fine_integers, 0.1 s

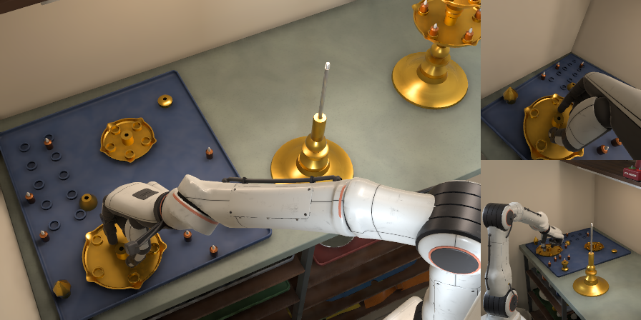R 571 341 36, 1 29 -96, 100 6 3, 22, tips 21 36 177, 22 98 178, 9 62 105, -14 57 94, -30 56 84. Base. Camera -40 506 1182, 46 -34 -82, -60 -80 -1
57141,34125,3628,-19988,-21350,-3279,2238,2109,3603,17650,2153,9778,17839,895,6164,10504,-1388,5713,9367,-3004,5559,8433,0,0,0

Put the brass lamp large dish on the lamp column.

57147,34113,3654,-19992,-21344,-3287,1597,2109,4103,17650,2153,9178,17839,884,6185,10538,-1394,5702,9308,-3043,5540,8460,-6,12,4
